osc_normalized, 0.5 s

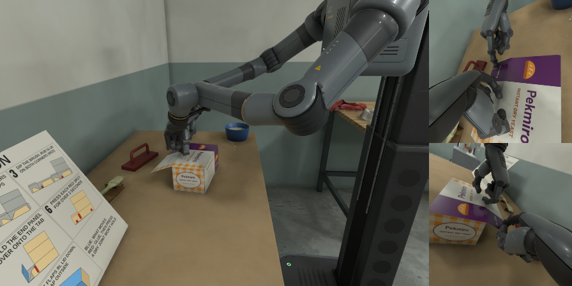R 603 -94 63, -7 26 -96, 56 81 18, 0, tips 35 77 95, 30 110 121, 6 41 65, -13 37 59. L 581 74 87, -15 16 -98, -62 75 22, 10, tips 18 -27 108, 26 -64 108, 6 -44 75, -13 -41 67. Base. Camera 358 841 440, 14 -92 -37, -99 -14 -1

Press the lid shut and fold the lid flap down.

[-0.225, 0.014, -0.231, 0.037, 0.068, 0.123, 1.00, 0.000, 0.000, 0.000, 0.000, 0.000, 0.000, 0.000, 0.000, 0.000, 0.000, 0.000, 0.000, 0.000, 0.002, -0.033, 0.000, 0.000, 0.000, 0.77, 0.000, 0.000, 0.000, -0.001, -0.007, 0.007, 0.000, 0.000, 0.000, 0.000, 0.000, 0.000, 0.000, 0.000, 0.000]
